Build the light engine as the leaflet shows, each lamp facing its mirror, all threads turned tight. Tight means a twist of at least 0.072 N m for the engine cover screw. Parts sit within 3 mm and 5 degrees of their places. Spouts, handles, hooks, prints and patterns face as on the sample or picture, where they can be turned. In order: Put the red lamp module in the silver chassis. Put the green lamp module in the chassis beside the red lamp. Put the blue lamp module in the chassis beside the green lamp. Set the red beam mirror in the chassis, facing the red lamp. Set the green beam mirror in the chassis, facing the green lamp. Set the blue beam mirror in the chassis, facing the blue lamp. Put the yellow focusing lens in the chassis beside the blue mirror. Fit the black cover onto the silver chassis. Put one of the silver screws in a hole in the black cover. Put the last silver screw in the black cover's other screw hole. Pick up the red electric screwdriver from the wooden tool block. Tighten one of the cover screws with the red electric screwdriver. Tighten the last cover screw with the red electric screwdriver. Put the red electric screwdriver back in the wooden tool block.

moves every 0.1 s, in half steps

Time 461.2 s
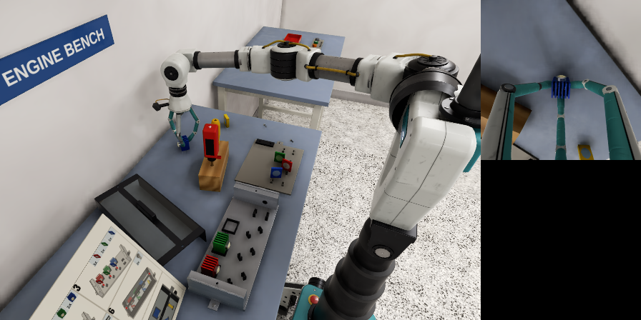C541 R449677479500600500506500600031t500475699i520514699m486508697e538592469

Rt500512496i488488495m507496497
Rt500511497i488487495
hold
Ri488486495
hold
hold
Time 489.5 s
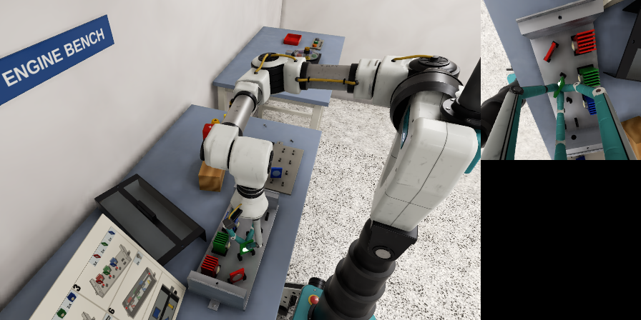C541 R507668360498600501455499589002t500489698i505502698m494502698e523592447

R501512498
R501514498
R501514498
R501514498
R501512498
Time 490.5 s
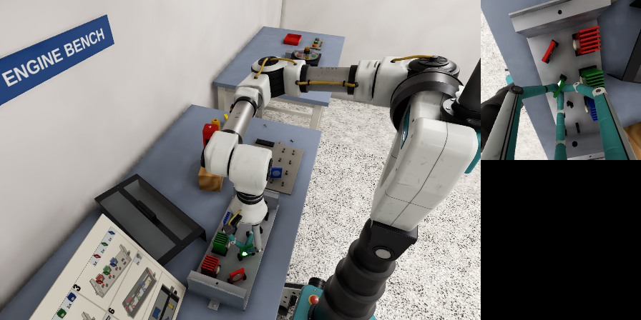C541 R507673360498600501455499589002t500489698i505502698m494502698e524595446

Rt500502499i499498499m501498499
R501496496t500499500i501500500m499500500
Rt500499500i501501500m499501500
Rt500499500i502501500m498501500
Rt500498500i503501500m497501500
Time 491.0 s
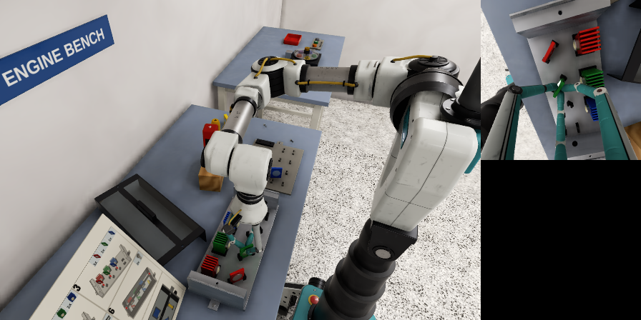C541 R507673360498600501455499589006t500486699i506504698m493504698e524595446

hold
hold
R502472501i504502501m496503501
R505448512i504503501
R516438546500506500500i504503501
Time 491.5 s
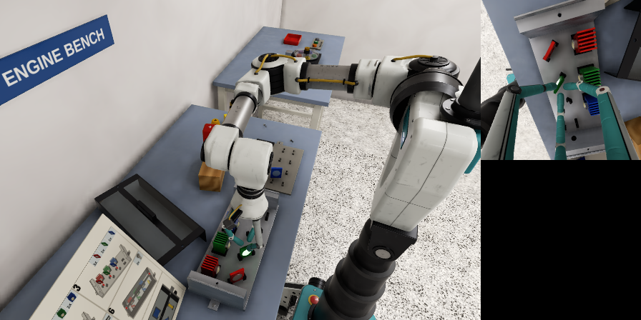C541 R508668361498600501455499589016t500484699i512506699m488506699e524593447

R531448583500512500500
R542464613501518498500m499501500
R546476627501522498500
R548484629501526498500
R547488631501528498500
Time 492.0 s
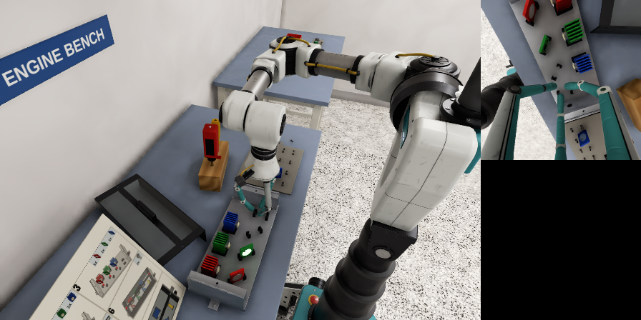C541 R516661385499600500468499595018t500484699i513507699m487507699e537588469

R547490631501528498500
R547492631501526498500
R548494629501526498500
R548494629501526498500
R546494627501526498500
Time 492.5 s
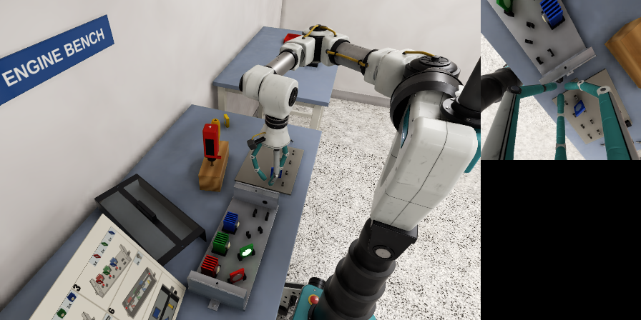C541 R526660414499600500488500599018t500484699i513507699m487507699e564587491

R545496622501526498500e650484564
R540500611501520498500
R534504594501516498500
R526506571
R519510551502504501500
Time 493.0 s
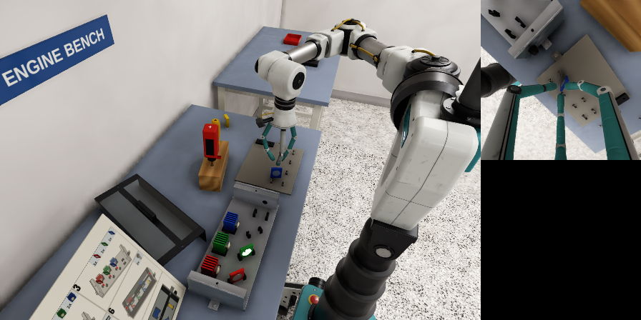C541 R534661435500600499500501600018t500484699i513507699m487507699e592585501

R511508528
hold
hold
hold
R499516498t500498500i502501500m498501500
R499534498
